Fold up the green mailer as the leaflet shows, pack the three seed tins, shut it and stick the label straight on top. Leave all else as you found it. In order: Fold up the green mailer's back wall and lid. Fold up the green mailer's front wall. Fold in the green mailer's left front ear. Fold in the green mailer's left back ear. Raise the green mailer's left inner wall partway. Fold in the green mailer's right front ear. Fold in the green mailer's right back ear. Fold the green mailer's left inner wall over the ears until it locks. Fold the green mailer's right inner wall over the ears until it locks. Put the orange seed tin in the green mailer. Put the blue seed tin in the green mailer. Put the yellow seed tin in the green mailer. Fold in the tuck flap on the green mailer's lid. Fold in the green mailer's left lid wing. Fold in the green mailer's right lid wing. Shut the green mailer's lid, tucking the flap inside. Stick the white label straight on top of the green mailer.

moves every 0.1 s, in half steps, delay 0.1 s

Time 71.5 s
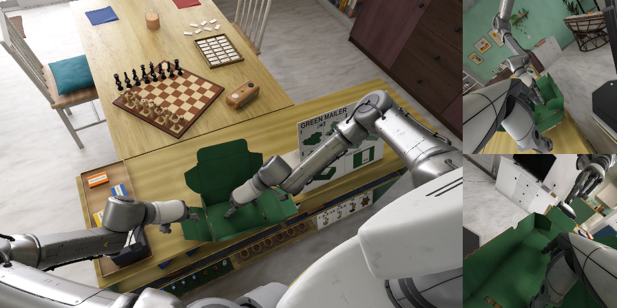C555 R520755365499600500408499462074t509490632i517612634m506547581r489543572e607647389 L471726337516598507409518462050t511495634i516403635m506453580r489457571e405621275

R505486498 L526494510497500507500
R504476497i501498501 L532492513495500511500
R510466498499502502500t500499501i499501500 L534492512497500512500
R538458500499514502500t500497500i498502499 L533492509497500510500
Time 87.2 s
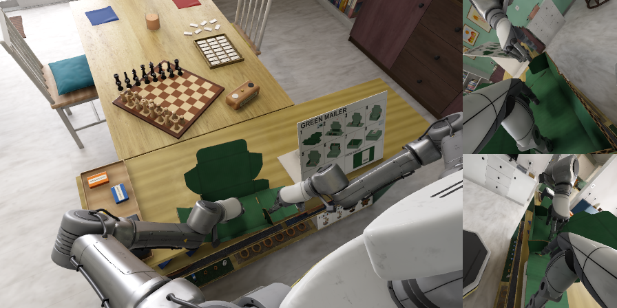C555 R560747361503600500400503501072t509490633i517609635m507547581r489543572e654648373 L508755358489596525411502454051t511496634i515404635m507453579r489457570e430655301

R530508548501536498500i500503499e532508471
R521508568500536500500e518506480
R517510566500534500500
R506504552503534499500
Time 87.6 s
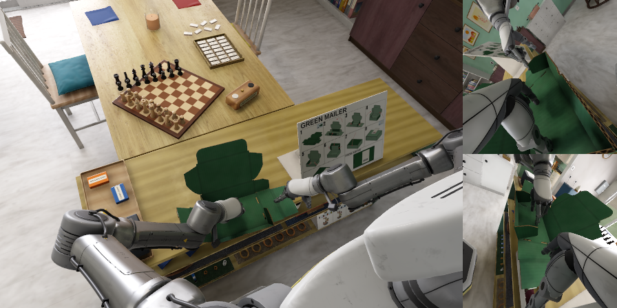C555 R566749369503600499403504523073t509490633i516610635m506547581r489543572e663651365 L508755358489596525411502454051t511496634i515404635m507453579r489457570e430655301

R493502534505534498500
R485500526505536498500
R483500525504536497500
R482500529504532497500
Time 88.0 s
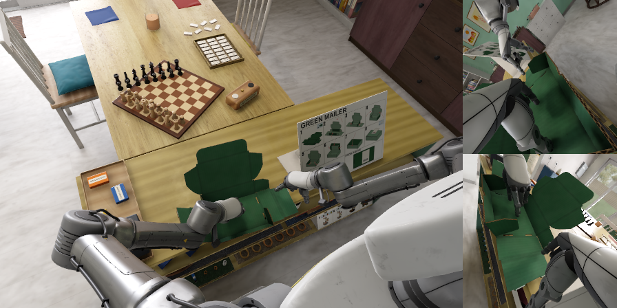C555 R566750379504600500413504550073t509490633i517610635m506547581r489543572e663656362 L508755358489596525411502454051t511496634i515404635m507453579r489457570e430655301

R480500533504530497500
R471498546503522493500
R464498556503512490500e449506538
R460498547503492493500e452492544
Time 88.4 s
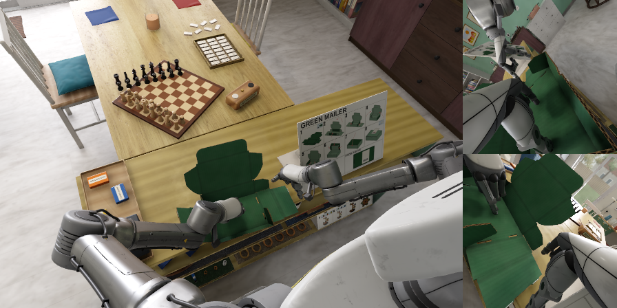C555 R562750388508600500424506565073t509490633i517610635m506547581r489543572e658662362 L508755358489596525411502454051t511496634i515404635m507453579r489457570e430655301

R464502525501474498500
R471502504499466502500
R478504490497466507500
R498502472496470509500
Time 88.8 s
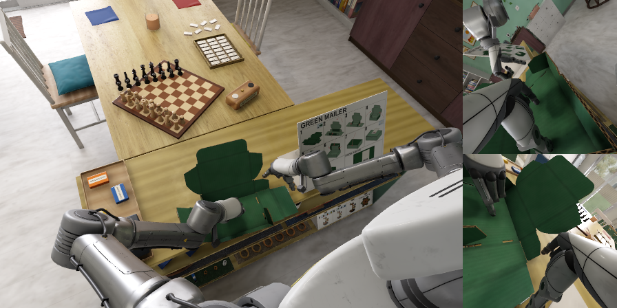C555 R555750392509600502414506551073t509490633i517610635m507547581r489543572e651659369 L508755358489596525411502454051t511496634i515404635m507453579r489457570e430655301

R515498460495476506500
R520494450496480505500i500502499
R514492447496480503500
R499488446497482501500i501502500
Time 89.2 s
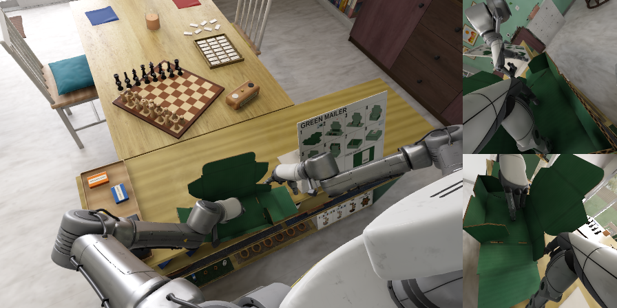C555 R557750384504600500407503536073t509490633i516611635m506547581r489543572e654656369 L508755358489596525411502454051t511496634i515404635m507453579r489457570e430655301

R484486450498488499500
R469488454i501505499
R456494461499502502500e474522503
R450500470499508502500e464534501
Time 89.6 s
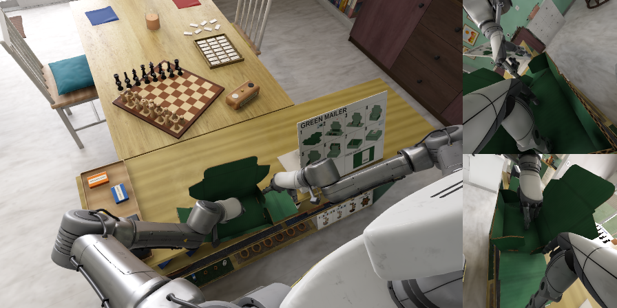C555 R553747375504600500404503529074t509490633i516613634m506547581r489543572e654656369 L508755358489596525411502454051t511496634i515404635m507453579r489457570e430655301

R447504477500510500500
R453510491i501503499
R459514507500502500500
R464516516
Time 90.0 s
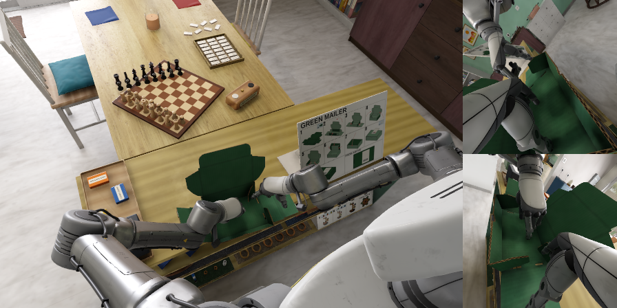C555 R543749371503600499406503534073t509490633i517611635m506547581r489543572e647663369 L508755358489596525411502454051t511496634i515404635m507453579r489457570e430655301

R467514513i500504499
R480508508
R492502503
hold
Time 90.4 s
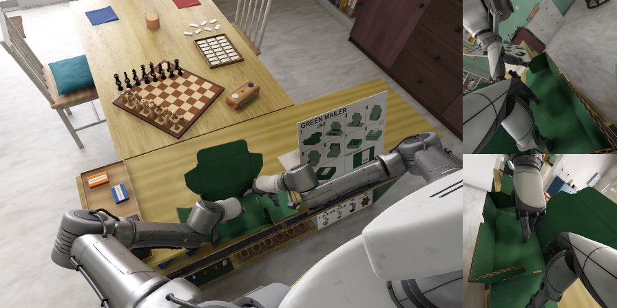C555 R538751374503600499406503534074t509490633i517613634m506547581r489543572e641666370 L508755358489596525411501454051t511496634i515404635m507453579r489457570e430655301

hold
hold
R526488488i499500500
R553476481
R569478491500496500500i499498501
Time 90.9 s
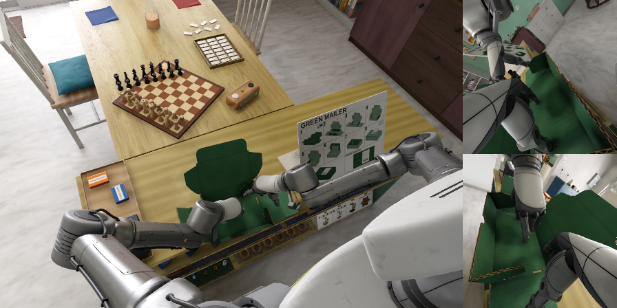C555 R540750373503600499406503534075t509490633i517615633m506547581r489543572e643665370 L508755358489596525411502454051t511496634i515404635m507453579r489457570e430655301

R568486510500492500500
R558492523495494502500
R541492526491502505500
R523488518485512508500
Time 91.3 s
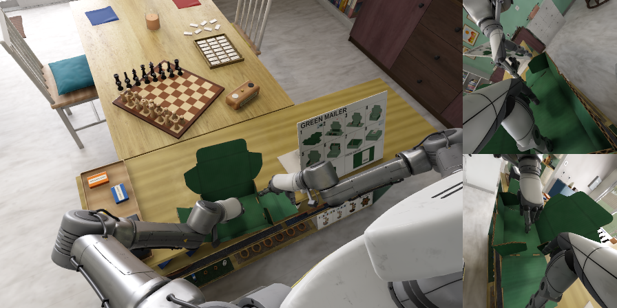C555 R553747374502600498405503531074t509490633i516613634m506547581r489543572e655657368 L508755358489596525411502454051t511496634i515404635m507453579r489457570e430655301

R513486504479520512500
R507482499478524514500
R506482496478526514500
R504480495478526514500
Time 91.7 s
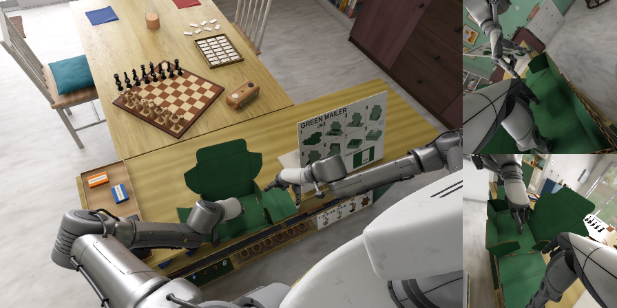C555 R557744375493599486409500542074t509490633i516613634m507547581r489543572e661654365 L508755358489596525411502454051t511496634i515404635m507453579r489457570e430655301

R504482495478526514500
R506484496478526514500
R505484498477526516500
R496488498478524518500
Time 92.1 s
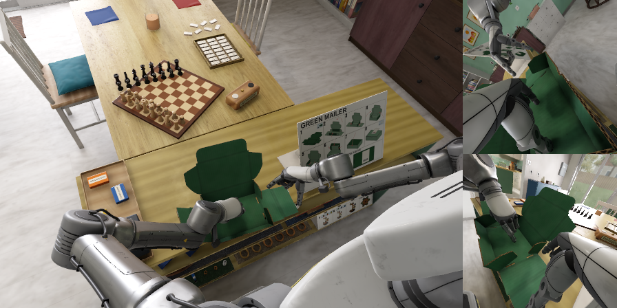C555 R558740374479594472419500558074t509490633i516613634m506547581r489543572e666655360 L508755358489596525411502454051t511496634i515404635m507453579r489457570e430655301

R487492498480520519500
R483496498479520521500
R481496498478520523500
R481496498478520523500
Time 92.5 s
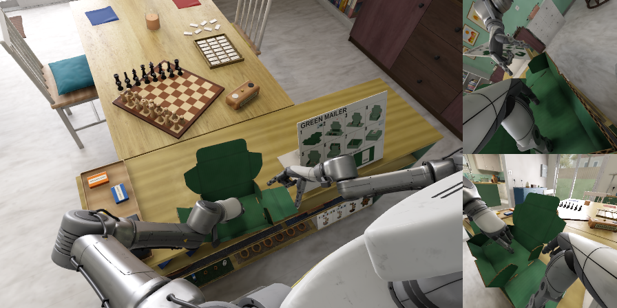C555 R555738374462584462429500571074t509490633i516613634m506547581r489543572e669659354 L508755358489596525411502454051t511496634i515404635m507453579r489457570e430655301

R481498498479520521500
R481498498479520521500
R479498497478520523500
R479498497478520523500
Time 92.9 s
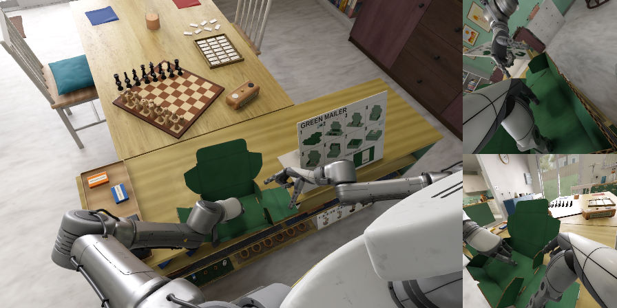C555 R551736373444570457440502580074t509490633i516613634m507547581r489543572e669666347 L508755358489596525411502454051t511496634i515404635m507453579r489457570e430655301

R479498497479520521500
R479498497479520521500
R479498497478520523500
R480500495478520523500
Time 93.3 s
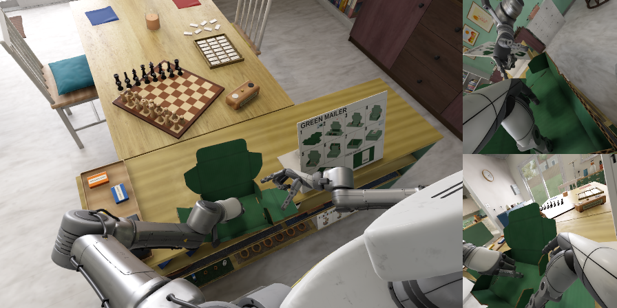C555 R546735373428553456451506587074t509490633i516613634m507547581r489543572e668674339 L508755358489596525411502454051t511496634i515404635m507453579r489457570e430655301

R480500495479520521500
R478498494480518519500
R480498495481518517500
R486498498487512514500
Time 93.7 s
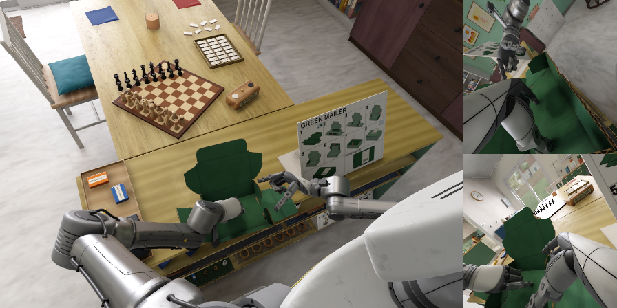C555 R542734372415534460462514592074t509490633i516613634m507547581r489543572e665682330 L508755358489596525411502454051t511496634i515404635m507453579r489457570e430655301

R492500498495506506500
R496500498499502502500
hold
hold
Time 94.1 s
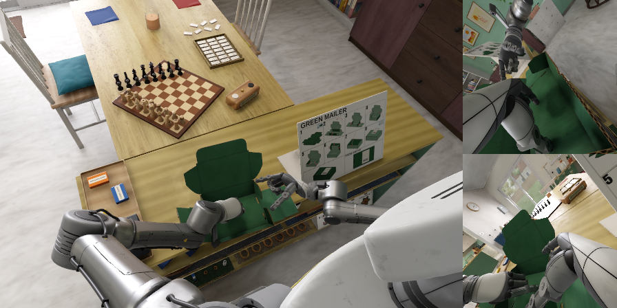C555 R540734372411526463467517593074t509490633i516613634m507547581r489543572e663686325 L508755358489596525411502454051t511496634i515404635m507453579r489457570e430655301

hold
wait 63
R492508498494502513500
R484516497488506525500
R480522495486508529500
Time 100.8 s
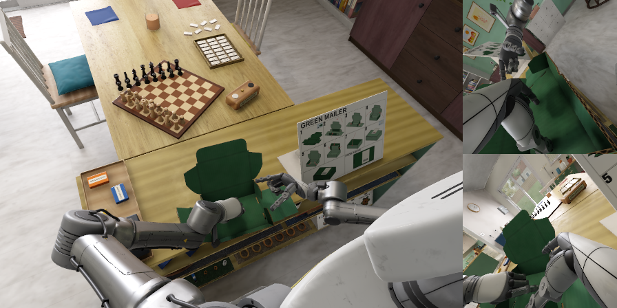C555 R539734372410522463466517593074t509490633i516613634m507547581r489543572e662686326 L508755358489596525411502454051t511496634i515404635m507453579r489457570e430655301

R483522494489506523500e467522500
R489522495493504514500
R497522496
R503516490500500500500
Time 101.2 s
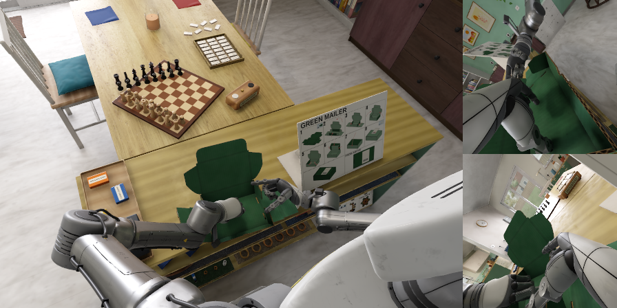C555 R536738371406504466467519593074t509490633i516613634m506547581r489543572e656690326 L508755358489596525411502454051t511496634i515404635m507453579r489457570e430655301

R506512483
R508508479
R508508479i497500500
R508510479500500500500
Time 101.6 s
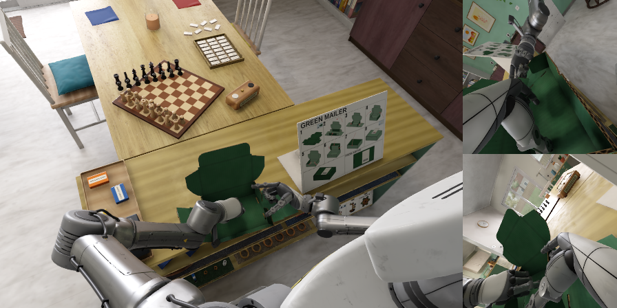C555 R537740369406504466467518593074t509490633i519612635m507547581r489543572e656691324 L508755358489596525411502454051t511496634i515404635m507453579r489457570e430655301

R506512478504500502500i496501499
R504514487507500503500
R501514494508500502500
R499510497506500501500i497504498
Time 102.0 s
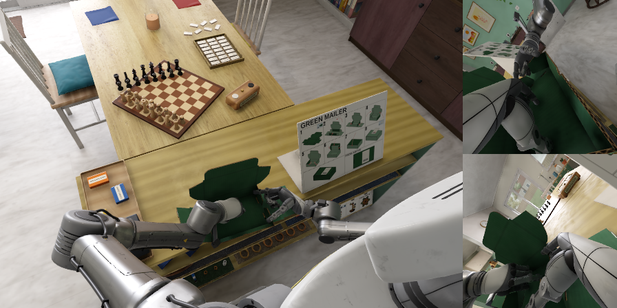C555 R538742365406503466467514593072t509490633i517609635m506547581r489543572e656692321 L508755358489596525411502454051t511496634i515404635m507453579r489457570e430655301

Ri497506498
Ri497507497
hold
R502506501i497508497
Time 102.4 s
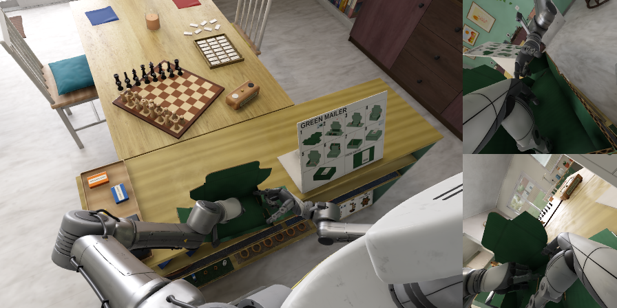C555 R538743364406504466467511594073t509489633i516609635m506547581r489543572e655692321 L508755358489596525411501454051t511496634i515404635m507453579r489457570e430655301

Rt500503501i498502499
R500506504i499497500 Lt500499500i501499500m500500501
R499508506i499492500 Lt500501500i501498500r500500501
R498508508t500501500i499492499 Lt500502500i501497500m500500501
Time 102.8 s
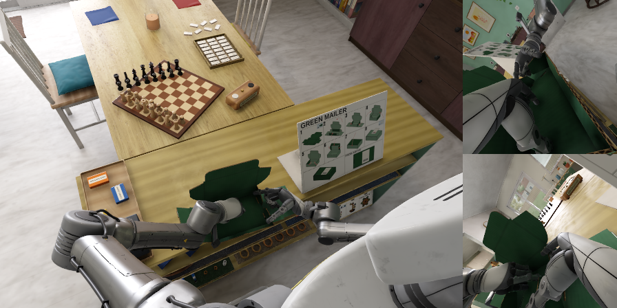C555 R538742365406504466467511594069t509491633i517605636m506547581r489543572e655692321 L508755358488596525411501454051t511496634i515404635m507453579r489457570e430655301

R498508508i499492499
R498510508t500503501i498502500 Li501496501
R499510506t501510501i499497500m500500498r500500499
R501510507502500501500t501515502i499494500m500500496r500500497 Lt500503500i502495500
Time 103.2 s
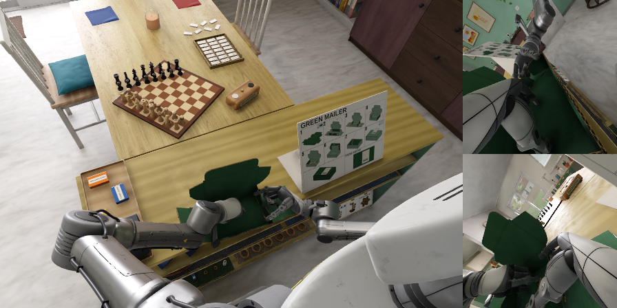C555 R537743366406504466467511594063t509492633i518595636m507547581r489543571e655692322 L508755358489596525411502454051t511496634i515404636m507453580r489457571e430655301

R500510509504500502500t501512501 Li502494500
R498510508506500501500t500508500i498496499m500500497r500500497
R499510506506498501500t500507499i498496499m500500497r500500497 Lt499504500i502493500
R499510506506500501500t500507499m500500497r500500497 Li502494499
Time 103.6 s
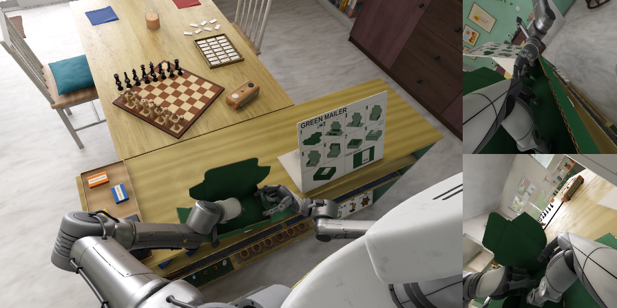C555 R537743368406504467467508594043t511507635i518585636m507548576r489543568e653692324 L508755359489596525411502454053t511496634i516401636m507453580r489457571e430656300

R499512506506500501500t500505499i499501500m500500497r500500497 L495518497t499504500i502495499
Rt500504499i498505500m500500497r500501497 L495506497t500498500i501501500
R500510500502500501500t500501499i498508500m500500497 L495494497t500493500i500508501m500500497r500500497
Rt500499500i498508500m500500499r500501500 L495478502502502496500t500494500
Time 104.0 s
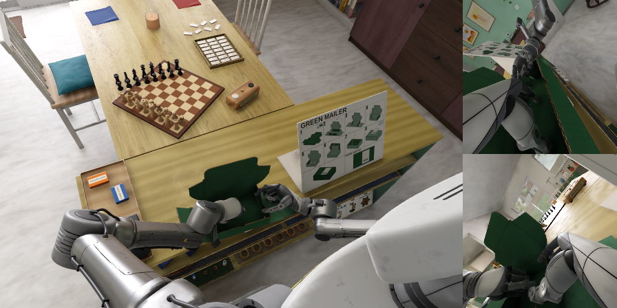C555 R537743369406504466467505594035t512513634i518581635m507548572r489544564e652693325 L508755358488596525411501454054t511495634i517397635m507453580r489457571e430655301

Ri498508500m500500502r500500502 L496458505501506498500t500496500m500500496r500500497
Rt500498500i498508500m500500504r500500503 L496434500495508496500t499506499i500496499m500500503r500500502
Rr500500503 L492420494491506496500t499507500
Rm500500503r500500503 L494438495493504497500
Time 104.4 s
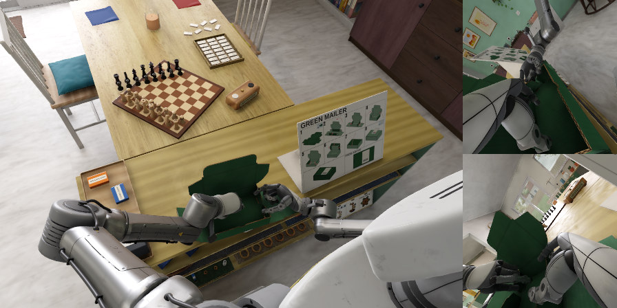C555 R537743369406503467467505594038t512512634i519585636m507547574r489544566e652693325 L507747359491596525410503457046t512491634i516405636m507453577r489457569e427648303

Rm500500503 L497468496495502497500
Rt499498500 L499490497
Rr500499501 L498496499
Ri497505499
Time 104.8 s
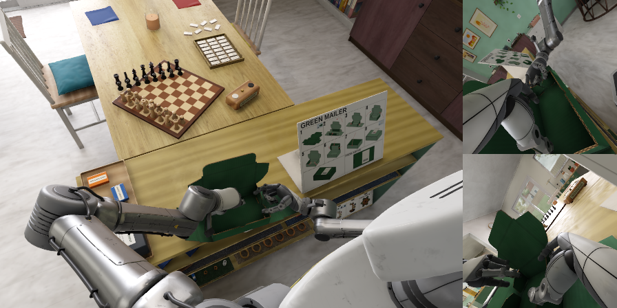C555 R537743369406503467467504594039t512512634i519587636m507547577r489544568e652693325 L506738358493598521409503458055t511498634i517400635m507453581r489457571e424638305

Rm500500501r500500501
Ri497505500r500500501
hold
L498502499
hold
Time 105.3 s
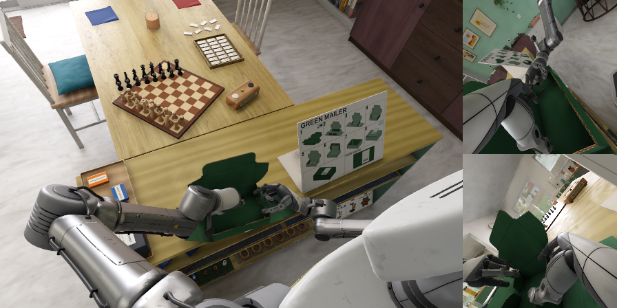C555 R537743369406503466467504594040t512512634i519588636m507547579r489544570e652693325 L506738358493598521409503458055t511498634i517400635m507453581r489457571e424638305

L498500499
hold
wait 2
L472470480493500497500t501498500i500505500
L444442464484502492500t501495500i500508500
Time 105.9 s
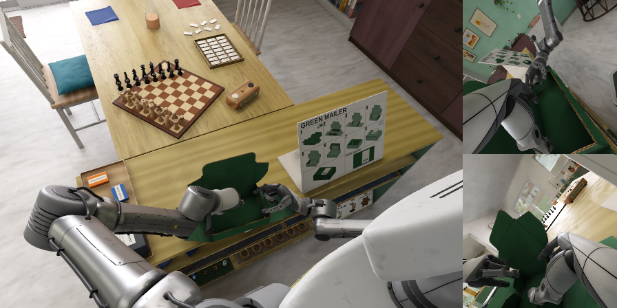C555 R537743369406503467467504594040t512512634i519588636m507547579r489544570e652693325 L506738358493598521409503458055t511498634i517400635m507453581r489457571e424638305

L423438457480506490500t502492500i500511500
L414452457479508492500t502490500i500511500
L408464460480512490500t502490500i500506500
L405478463484514488500t502490500i500505500
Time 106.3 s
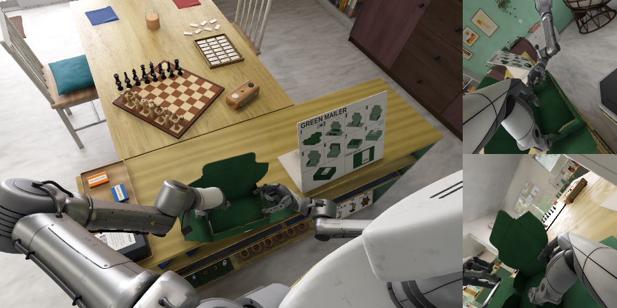C555 R537743369406503466467504594040t512512634i519588636m507547579r489544570e652693325 L492727349499600509408503461042t512490634i517411635m507453581r489457571e416621299

L402496464494510480500t500501500i500502500
L408510465504502473500t499498500i500507500m500500498r500500499e457540395
L431516469509488476500t500502500i500502500m500500499r500500501e464560390
L457516475509476482500t500498500e475560395
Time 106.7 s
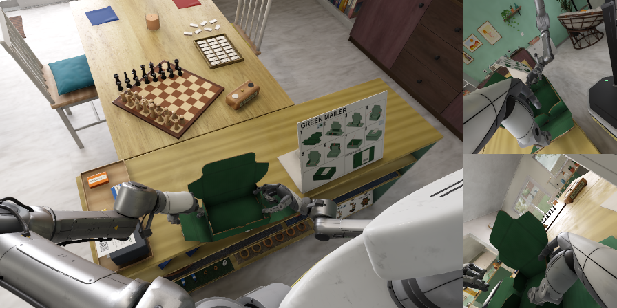C555 R537743369406503466467504594040t512512634i519588636m507547579r489544570e652693325 L473725342513599505407514466034t513485634i517417635m507453580r489457571e408618284

L476514480510468485500t501497500i500499500m500500501r500500501e484558399
L484512481509466486500t500498500i500503500r500500499e491560398
L484512481511466487500t500494499i500508499m500500498r500500497e499564395
L483512481511466487500t500498500i499500500m500500501r500500499
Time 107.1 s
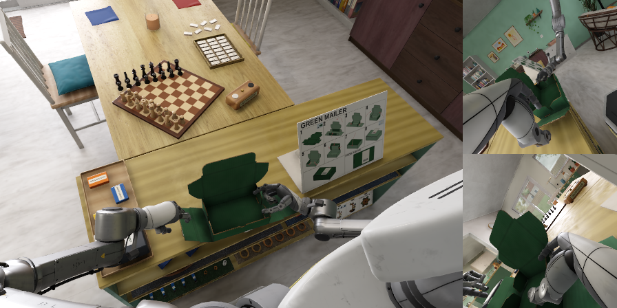C555 R537743369406503466467504594040t512512634i519588636m507547579r489544570e652693325 L467728338523596515418527450030t513482634i517418635m507453580r489457572e404630263

L483514481511466487500t500499500m500500501r500500501
L484516481511468485500
L481526484515476483500i500498500
L477540487521486479500
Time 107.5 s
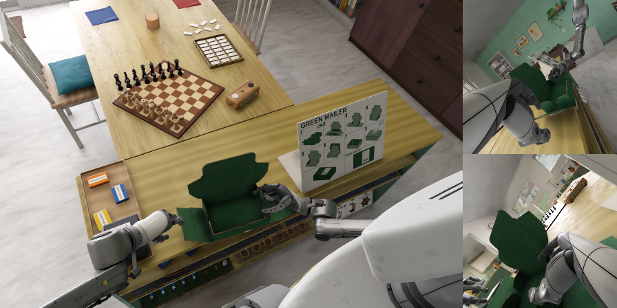C555 R537743369406503466467504594040t512512634i519588636m507547579r489544570e652693325 L463731334528592527435539435028t514480634i516419635m507453580r489457571e407643242

L476546491526494479500
L479546492525498481500
L487532496518498486500
L495516497508498493500
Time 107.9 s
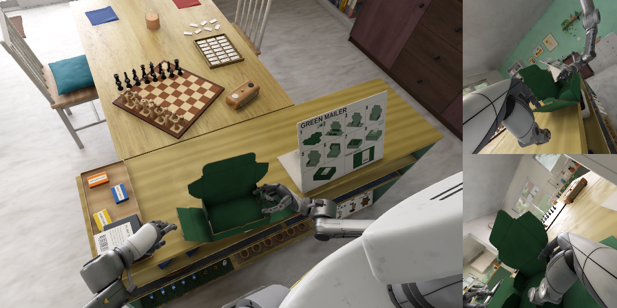C555 R537743369406503466467504594040t512512634i519588636m507547579r489544570e652693325 L458739333539582543446558439028t514480634i516418635m507453581r489457571e413657234

L501504498
hold
hold
hold
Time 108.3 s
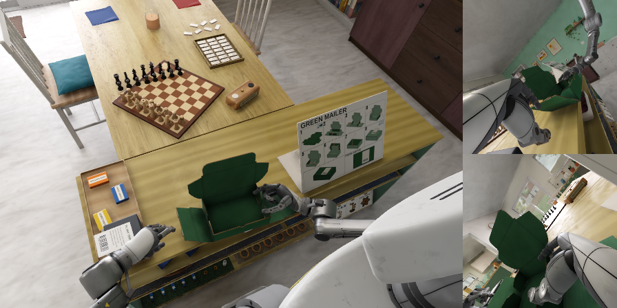C555 R537743369406503466467504594040t512512634i519588636m507547579r489544570e652693325 L458741332541579546448562441028t514480634i516418635m507453581r489457571e415660233

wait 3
L502498501
hold
hold
L502500501
hold
L507508503504500497500
L519524507510500494500
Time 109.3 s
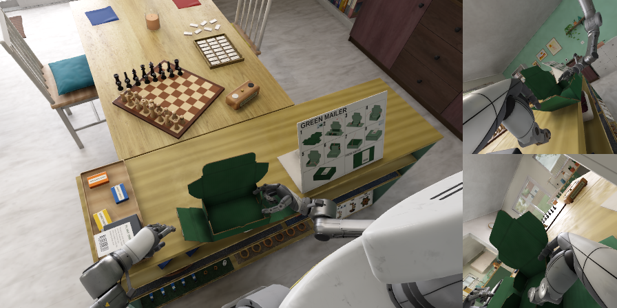C555 R537743369406503466467504594040t512512634i519588636m507547579r489544570e652693325 L458741333541579546448562441028t514480634i516418635m507453581r489457571e415660234

L531530508511500492500
L539520512507500495500
L538502514504500497500
L536484513
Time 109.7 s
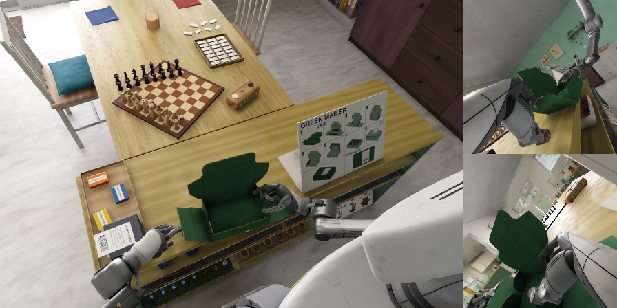C555 R537743369406503466467504594040t512512634i519588636m507547579r489544570e652693325 L464745335545574551451568445028t514480634i516418635m507453581r489457571e419667235

L528478511500504500500
L520482510499512502500
L513486511496520503500
L510488511496522503500
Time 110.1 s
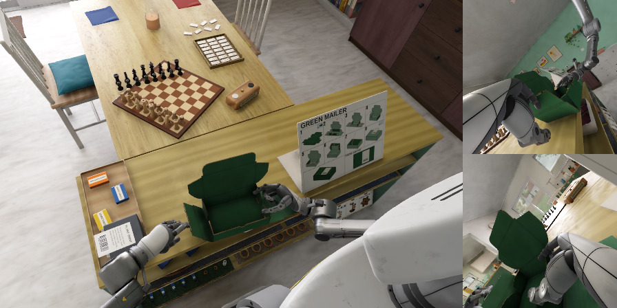C555 R537743369406503466467504594040t512512634i519588636m507547579r489544570e652693325 L470742337547574548448567447028t514480634i516418635m507453581r489457571e419667237

L519482516495524506500
L538474523489528513500
L547470527487530518500
L547474527486530520500
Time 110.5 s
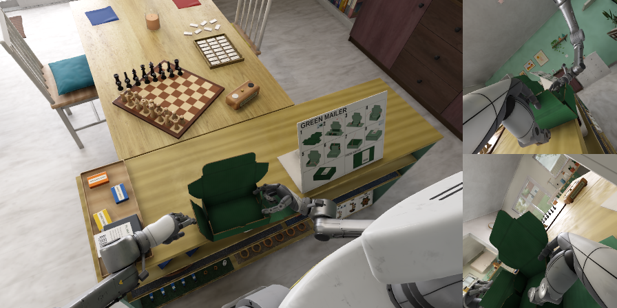C555 R537743369406503466467504594040t512512634i519588636m507547579r489544570e652693325 L475738340550579535435561455028t514480634i516418635m507453581r489457571e415661249

L540484523490530517500
L530490521493532510500i500500501
L517496515496526505500
L509498509499516502500
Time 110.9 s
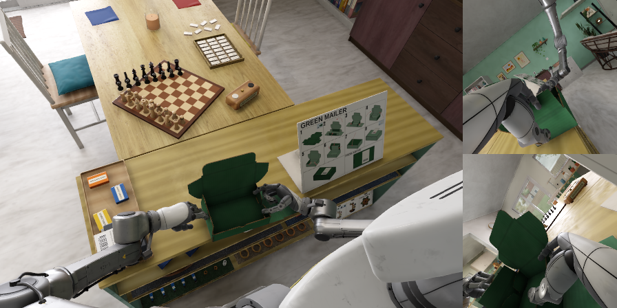C555 R537743369406503466467504594040t512512634i519588636m507547579r489544570e652693325 L482736345547586519420551467028t514480634i516419636m507453581r489457571e412652266

L505500503499508502500i500499500
hold
L502498501500500500500i500498500
hold
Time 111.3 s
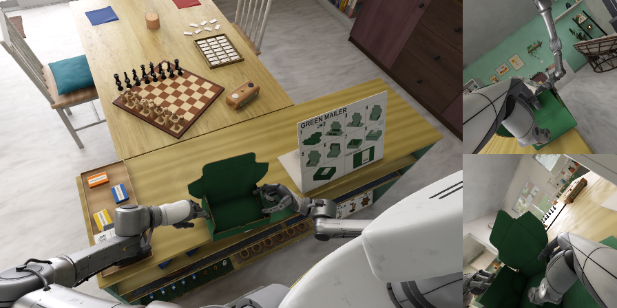C555 R537743369406503466467504594040t512512634i519588636m507547579r489544570e652693325 L483736345547587517418550471028t514480634i516419636m507453581r489457571e413650272

Li500497500
Rt500505500i497495499 L502500501
R504512497496500498500t500509500i498490499m500500497r500500497 L504500502
R504514495495500497500t500509500 L506500501
R504512495495500497500t500505500i498498500m500500497r500500497 L508500502
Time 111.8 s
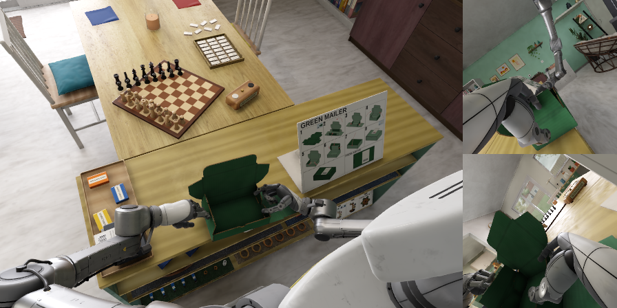C555 R537743369406503466467505594034t513514634i518582636m507548578r489544570e652693325 L483736345547586517419550471028t514480634i517419636m507453581r489457571e413651272

R504512495496500498500t500503500i499503500m500500497r500500497 L512500503i500497500
Rt500501500i499505500m500500497r500501497 L513500504
Ri498506500r500501498 L515500505i499496500
Rt500499500i498506500m500500501r500501501 L517498506i499495500
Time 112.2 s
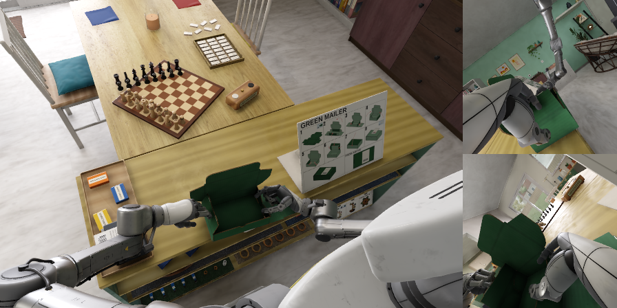C555 R537744368406503466467508594029t513518634i519579635m507548574r489544565e653692324 L485736346547586517419550471027t514480634i517420635m507453581r489457571e413651272

Ri498506500r500500502 L515498505
Rt500498500i498506500m500500503r500499503 Li499494500
Ri498506500m500500503r500499503 Li499493500
hold
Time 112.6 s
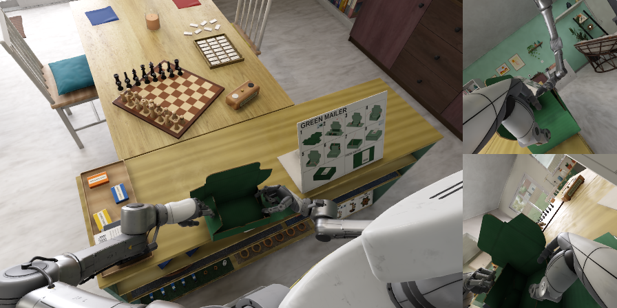C555 R537744368406503466466508594030t513518634i519580635m507548574r489544566e653692324 L487736347547586517419550471027t514480634i516420635m507453581r489457571e414652273

Ri498506500m500500502r500500502 Li499493501
Rt500498500
L505502503
Rm500500501r500500501 L512506508
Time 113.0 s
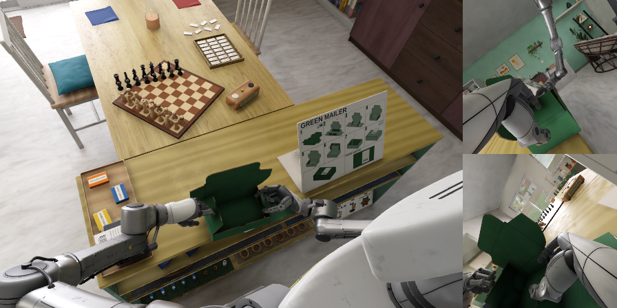C555 R537744368406503466466508594031t513517634i518581635m507547578r489544569e653692324 L487736347547586517419550471029t514480634i516417635m507453581r489457571e414652273

Ri498506500 L518510513
L523514513i500497501
L522518510
L523524509i500499500
